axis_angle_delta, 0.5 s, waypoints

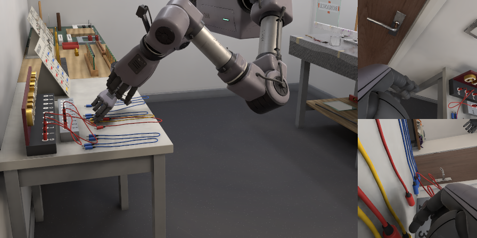R 408 -402 18, 73 -2 -68, 25 93 25, 11, tips 15 28 125, 22 65 126, 5 43 74, -11 40 66, -27 37 59. L 498 250 369, -33 -83 -46, -84 2 55, 96, tips 15 12 123, 26 -105 124, 5 -106 125, -16 -106 122, -40 -102 103. Base. Camera 905 1316 648, -43 -84 -34, -89 46 0

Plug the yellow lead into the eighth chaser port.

right position: 0.0 0.0 -0.8; rotation: 0.05 -0.10 0.99 0.5; gripper: 1.1; thumb: 0.2 -0.1 0.0; index: 0.0 0.0 0.0; middle: 0.0 0.0 0.0; ring: 0.0 0.0 0.0; little: 0.0 0.0 0.0
left position: 0.0 0.0 0.0; middle: 0.0 0.0 0.0
base: 0.0 0.0 0.0
